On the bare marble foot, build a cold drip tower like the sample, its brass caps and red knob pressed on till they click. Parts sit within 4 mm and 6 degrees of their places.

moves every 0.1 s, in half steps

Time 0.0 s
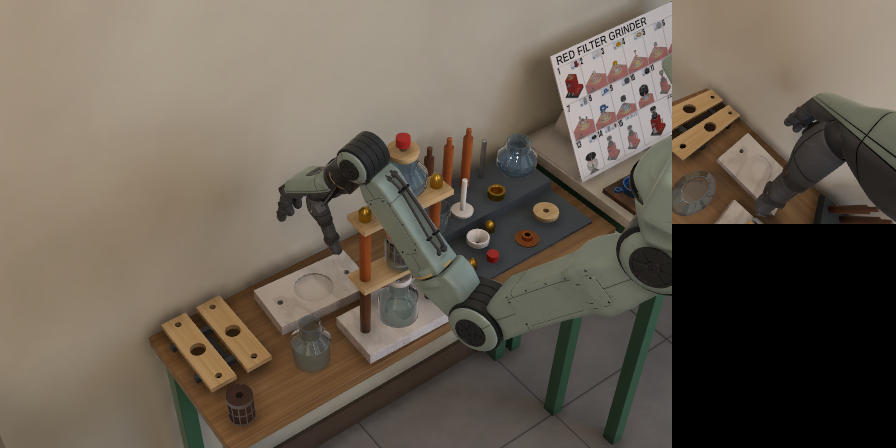C543 R482814586500600500428500570115t519487648i527625649m505626650r484626645e559815532

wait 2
Ri501500500m501500500r500488501
Ri502500500m502500500r500451492
Ri503500500m502500500r502430465
Rm502500500r503441438
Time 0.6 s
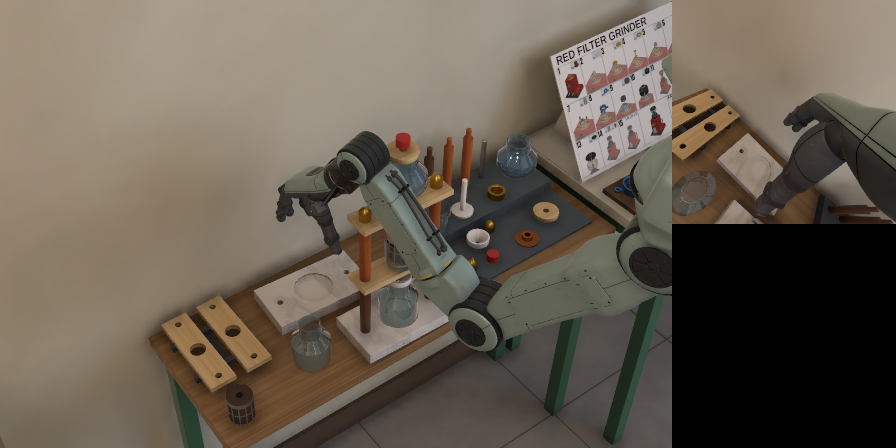C543 R482814586500600500428500570115t519487648i529625649m507626650r483576635e559815532

Rr504472445
hold
Rr500500491
Ri500499500
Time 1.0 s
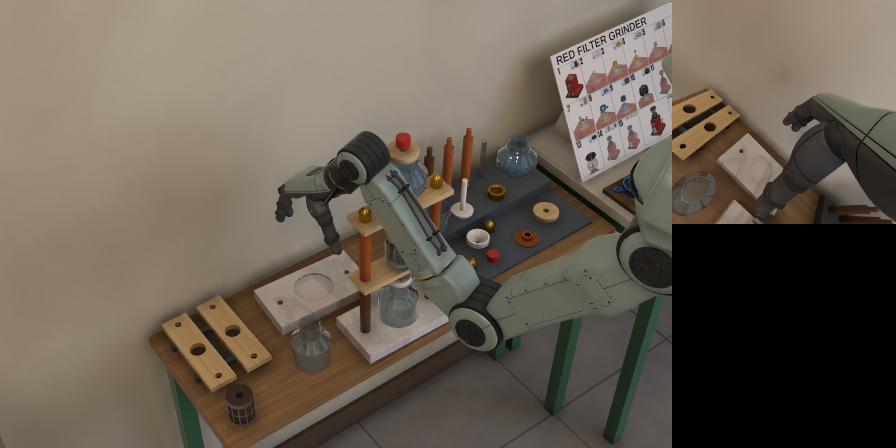C543 R482814586500600500428500570115t519487647i530625649m508626650r487548581e559815532

R501504483t500504501i500494501m500496500
R499510454t500507501i500491501m500493500
R498520433500502500500t500510501i500489500m500490500
R500530424499506502500t500510500i500489500m500489500
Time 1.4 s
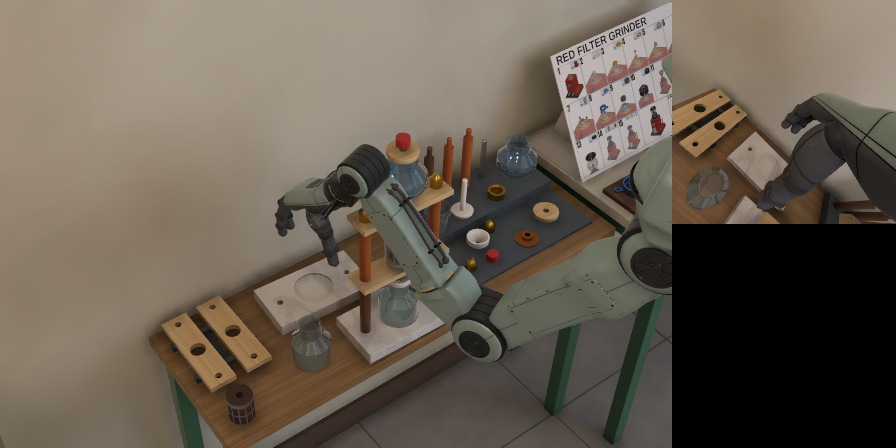C543 R482816577500600500429500570104t520494649i530615650m508619650r487548580e560818527

R501536436498514503500t500510500i500490500m500489500
R501534453498524506500t500510500i500490500m500489500
R501532468497532508500t500511500i500490500m500489500
R501530476496534509500t500511500i500489500m500489500
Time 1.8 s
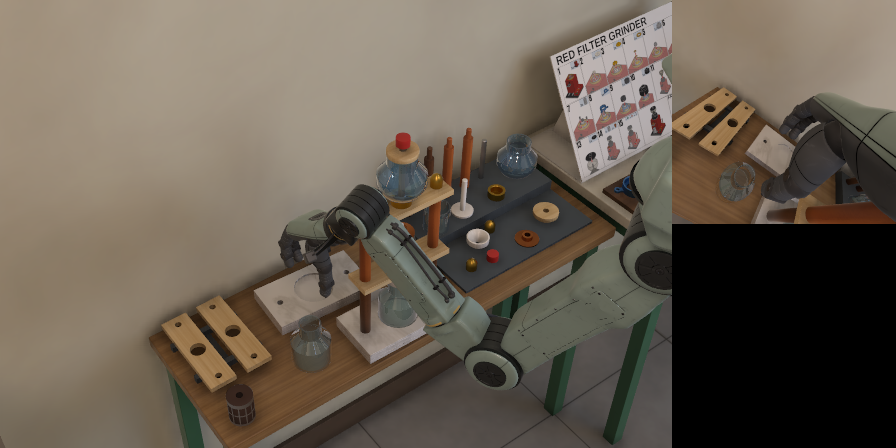C543 R482824566495600499442498581077t520507649i530602650m508605650r487548580e565824517

R501530478496534509500t500511500i501489500m500489500
R502532481497534508500t500510500i500495500m500490500
R501532486497532508500t500503500i500496500m500495500
R501534488497532508500t500502500m500497500
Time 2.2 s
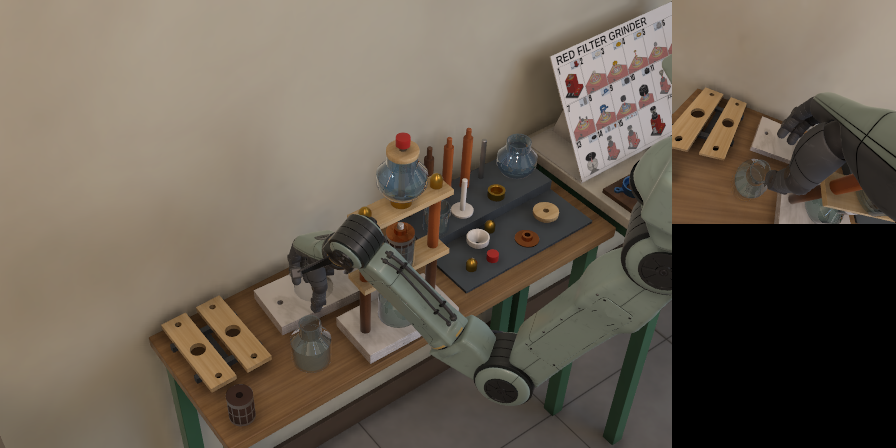C543 R482831562488599498465498594055t520519649i531592650m508592650r487548580e568827512

R502536491497534508500t500503500
R503540492497534508500i500498500m500497500r500500499
R502540494497530508500t500513498i500493499m500493498r500500497
R501542496495526506500t500501500i501500500m500499500r499500500
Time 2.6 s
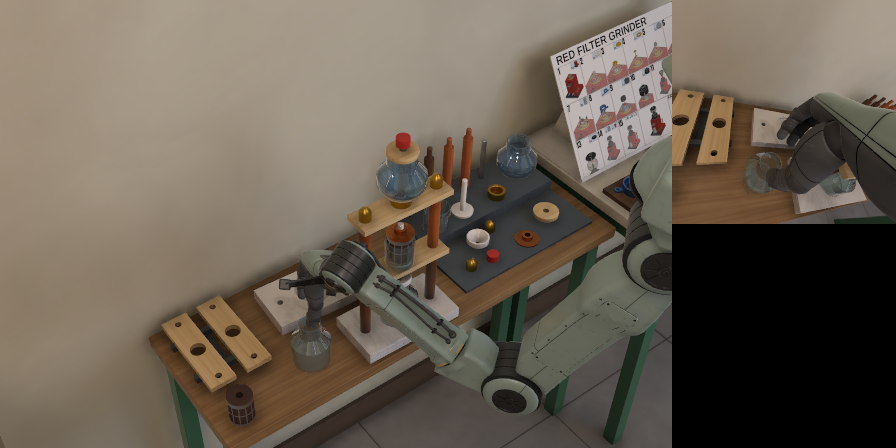C543 R482839560481598499490499600046t520523648i530588650m508589649r487548579e570828508

R500532497496518505500i500502500m500502500r500500501
hold
hold
R500498500500500500500
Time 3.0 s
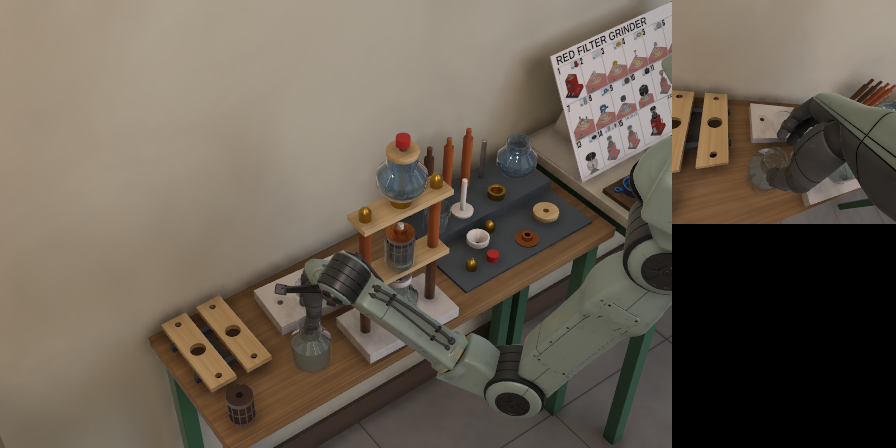C543 R482843560479598500498500600049t520522649i531590650m508591649r487548580e571829508

hold
R502504501
R500508503
R500516503
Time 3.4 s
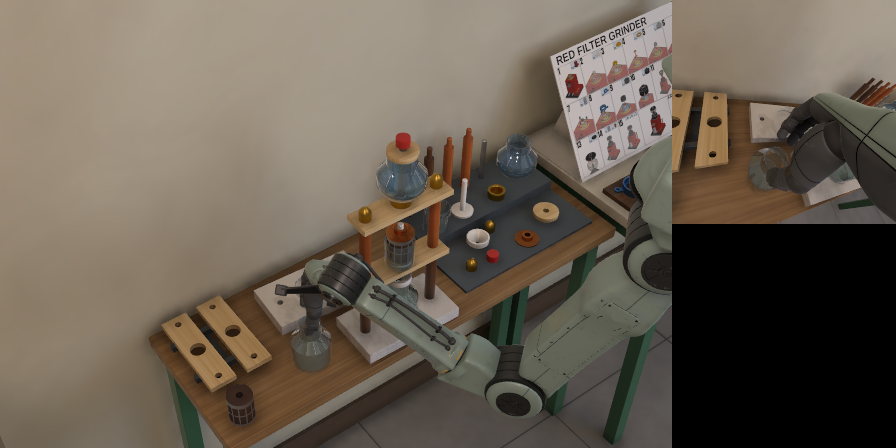C543 R482845560479598500498500600049t520522649i530590650m508591649r487548580e571829508

R499524502
R500532500500502500500
R500534500
R500526500
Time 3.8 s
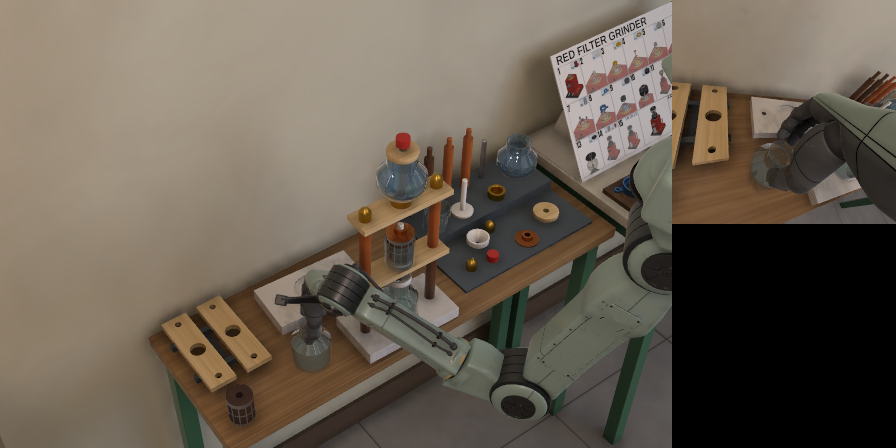C543 R482851560479598500499500600049t520522649i530590650m508591649r487548580e573830507

hold
hold
Rt500501500
Rt500504500i500496500m500497500
Rt500505500i500495500m500496500
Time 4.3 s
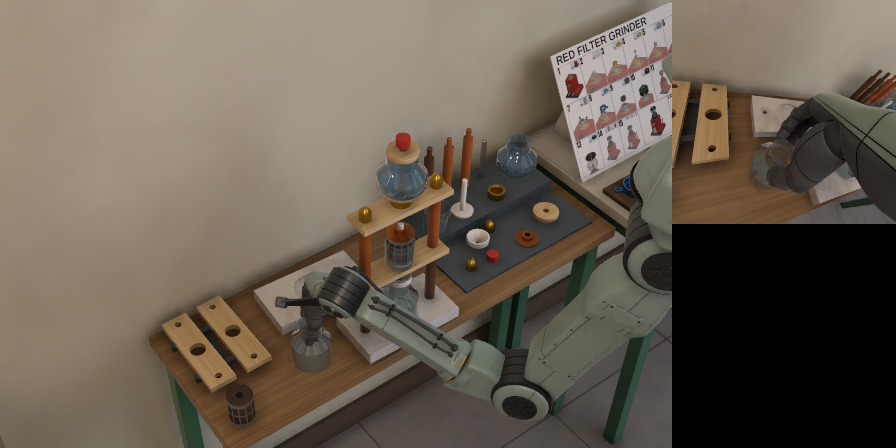C543 R482852560479598500499500600046t520524649i530588650m508589649r487548580e574830507

Rt500505500i500495500m500496500
Rt500504500i500495500m500496500
Rt500499500i500495500m500496500
Ri501500500m500496500
Rt500506499i500498500m500499500
Rt501517497i499494499m500496499r500500497
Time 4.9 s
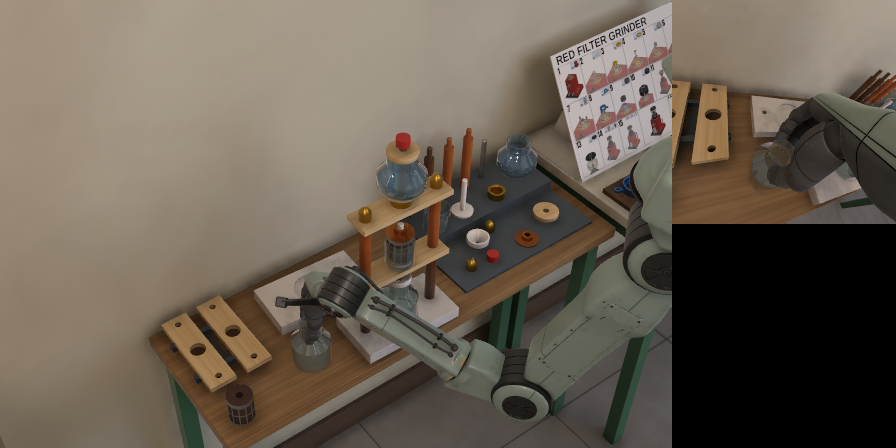C543 R482852560479598500499500600039t520526649i531584650m508584650r487548580e574830507

Rt502525494i498489497m500492497r500500496
Rt501518496i499491498m500493498
R502482501500504500500t501518496i499490497m500491497r500500497
R500454503502510501500i499490498r500500497
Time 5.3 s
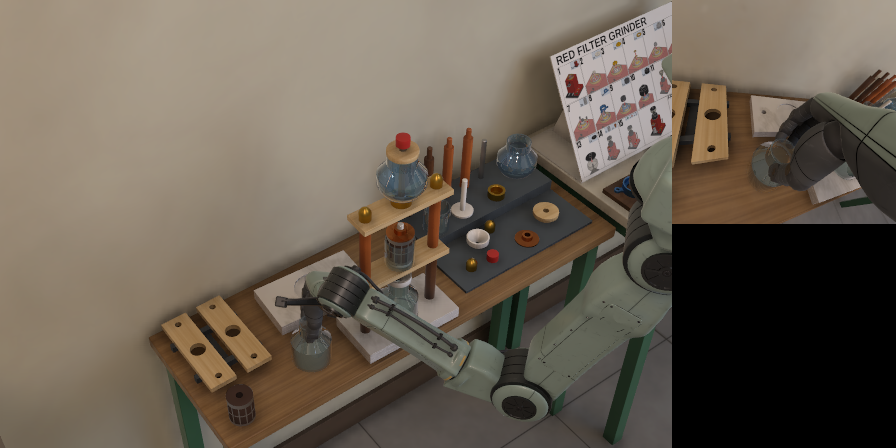C543 R482852560479598500500500600035t519529648i531583650m508584650r487549576e573830507

R488434516502518501500t502519495r500500497
R475432536500528500500t503522495i499489498m500490497r500500497
R467450553498534499500t503524494i498487497m500489497r500501497
R463476562500534500500t503525493m500488496r500501497
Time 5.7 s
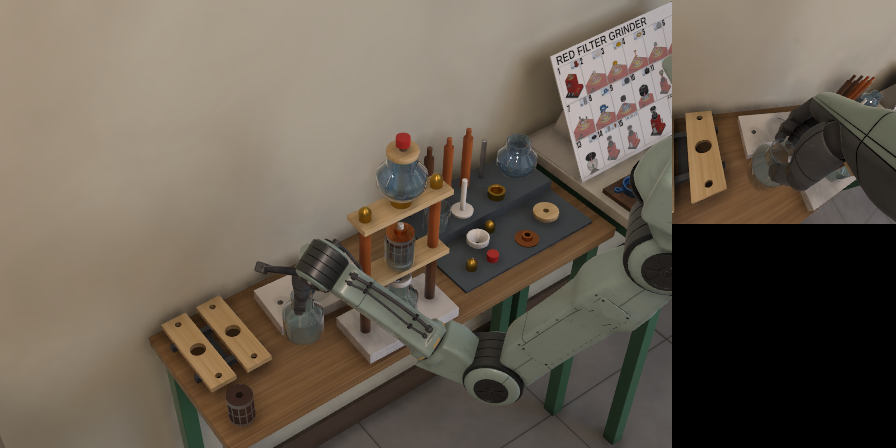C543 R477838567479598504520500598035t519529649i531583650m508584650r487549572e560822511

R469492567500534500500r500501497
R480496570500534500500i498486496
R496496572502534501500r500501498
R514498571502534501500
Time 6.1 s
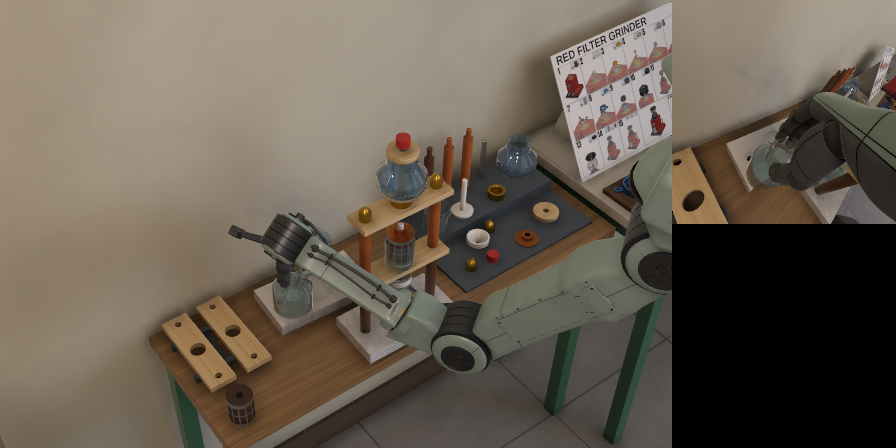C543 R473837583481598509545500589035t519529649i531582650m508584650r487550568e549812520

R528500572502534501500
R539500575503534500500m499488496r499501499
R536512562501528498500
R522530537500520500500
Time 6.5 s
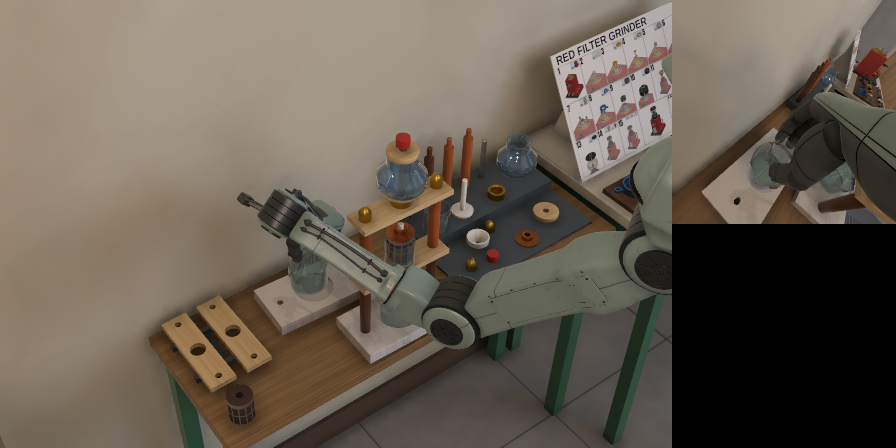C543 R480839599484598514566499575035t519529648i531582650m508584650r486551567e546807528

R511528516502512501500
hold
hold
R500498500
